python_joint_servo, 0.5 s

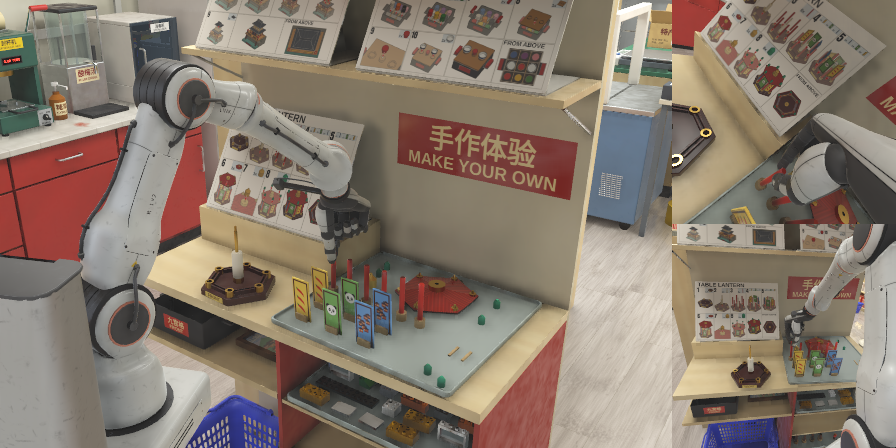R joints 29 21 105 32 32 -68, 648 -227 115, -1 1 -100, 100 0 -1, 0, tips 21 53 176, 23 81 177, 9 61 101, -14 57 90, -30 56 81. Torso joints 536. Base. Camera -814 -572 831, 90 21 -39, 22 -97 0
arm.servo_j([0.502, 0.363, 1.826, 0.555, 0.552, -1.190])
arm.gripper.move(0.000)
arm.move_thumb(0.021, 0.053, 0.176)
arm.move_index(0.023, 0.081, 0.177)
arm.move_middle(0.009, 0.061, 0.101)
arm.move_ring(-0.014, 0.057, 0.090)
arm.move_little(-0.030, 0.056, 0.081)
torso.move(0.536)
base.move(0.000, 0.000, 0.000)

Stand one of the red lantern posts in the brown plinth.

arm.servo_j([0.502, 0.323, 1.801, 0.465, 0.612, -1.123])
arm.move_thumb(0.022, 0.061, 0.174)
arm.move_index(0.024, 0.074, 0.175)
arm.move_middle(0.009, 0.061, 0.093)
arm.move_ring(-0.014, 0.058, 0.082)
arm.move_little(-0.030, 0.058, 0.075)
